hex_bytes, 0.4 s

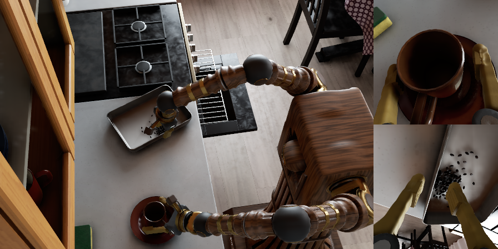R -81 1332 892, -11 98 17, -54 -21 82, 34. L -99 1362 571, -75 55 37, 43 0 90, 100. Camera 2330, 0 83 56, 100 0 0

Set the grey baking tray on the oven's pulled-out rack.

851806A26800800800A838097FC792800800800000
